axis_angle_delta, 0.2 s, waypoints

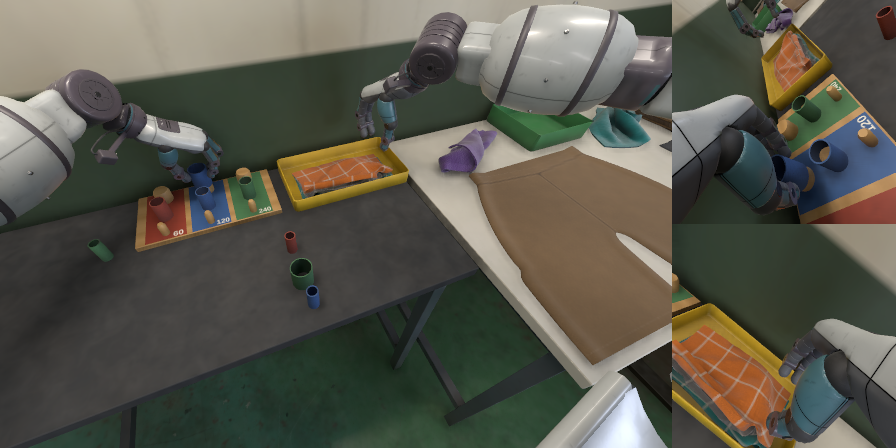R 718 -461 128, 0 0 -100, 100 0 0, 52, tips 21 22 153, 30 94 154, 6 94 154. L 875 -51 78, 24 -3 -97, 7 100 -1, 36, tips 21 -28 153, 30 -83 154, 5 -86 154. Head -32 49. Camera 219 -41 530, 56 -35 -75, -52 -85 0

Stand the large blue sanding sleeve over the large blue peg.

right position: 0.0 0.0 0.0; gripper: 5.2; thumb: 0.0 0.0 0.0; index: 0.0 0.0 0.0; middle: 0.0 -0.1 0.0
left position: 0.0 0.0 -0.8; gripper: 2.1; thumb: 0.0 -0.7 -0.1; index: 0.0 0.5 -0.1; middle: 0.0 0.2 -0.1
